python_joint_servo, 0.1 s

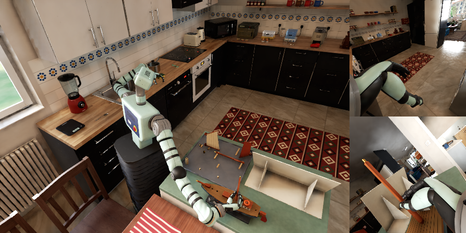R joints -9 49 92 41 136 -99 29, 155 -780 163, 90 43 3, 43 -90 5, 3, tips 13 30 106, 18 46 105, 4 45 105. L joints -10 85 37 107 135 -78 46, 402 401 299, 0 -57 -82, -100 0 0, 62, tips 13 -2 105, 20 -77 106, 5 -77 106. Torso joints 273. Base. Camera -430 -1172 1164, 42 69 -58, 82 -56 -7
right.servo_j([-0.150, 0.848, 1.607, 0.710, 2.369, -1.735, 0.505])
right.gripper.move(0.003)
right.move_thumb(0.013, 0.030, 0.106)
right.move_index(0.018, 0.046, 0.105)
right.move_middle(0.004, 0.045, 0.105)
left.servo_j([-0.183, 1.491, 0.640, 1.871, 2.353, -1.366, 0.806])
left.gripper.move(0.062)
left.move_thumb(0.013, -0.002, 0.105)
left.move_index(0.020, -0.077, 0.106)
left.move_middle(0.005, -0.077, 0.106)
torso.move(0.273)
base.move(0.000, 0.000, 0.000)

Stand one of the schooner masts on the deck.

right.servo_j([-0.148, 0.852, 1.609, 0.683, 2.371, -1.743, 0.486])
right.gripper.move(0.000)
right.move_thumb(0.012, 0.041, 0.102)
right.move_index(0.017, 0.040, 0.103)
right.move_middle(0.004, 0.039, 0.102)
left.gripper.move(0.063)
